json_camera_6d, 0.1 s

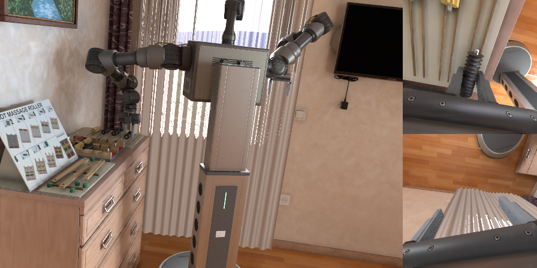R 453 -243 2255, -11 96 24, -96 -4 -28, 110. L -398 5 2085, -11 96 24, 99 13 -6, 27. Base. Camera 601, 11 -96 -24
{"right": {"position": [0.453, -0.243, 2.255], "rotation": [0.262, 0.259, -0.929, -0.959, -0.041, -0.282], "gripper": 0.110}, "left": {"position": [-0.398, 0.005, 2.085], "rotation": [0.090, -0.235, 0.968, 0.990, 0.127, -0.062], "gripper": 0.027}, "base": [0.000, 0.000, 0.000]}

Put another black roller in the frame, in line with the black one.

{"right": {"position": [0.454, -0.243, 2.254], "rotation": [0.262, 0.260, -0.929, -0.959, -0.041, -0.282], "gripper": 0.110}, "left": {"position": [-0.421, -0.019, 2.052], "rotation": [0.089, -0.234, 0.968, 0.990, 0.127, -0.061], "gripper": 0.000}, "base": [0.000, 0.000, 0.000]}
